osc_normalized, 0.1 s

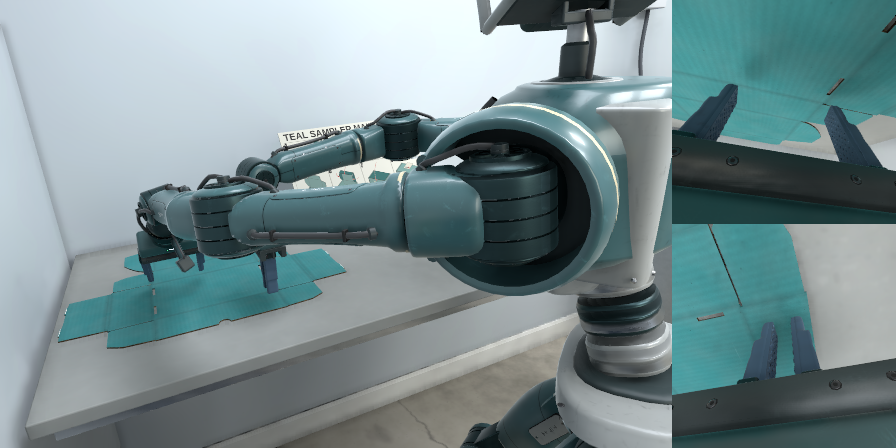R 501 89 42, 2 -1 -100, -84 55 -2, 16. L 731 129 42, 46 -32 -83, 55 83 -1, 90. Base. Camera -53 646 421, 54 -77 -33, -83 -56 -7

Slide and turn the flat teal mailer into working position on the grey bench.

[0.004, 0.005, -0.034, 0.000, 0.000, 0.000, 1.00, 0.006, -0.001, -0.034, 0.000, 0.000, 0.000, -0.64, 0.000, 0.000, 0.000]
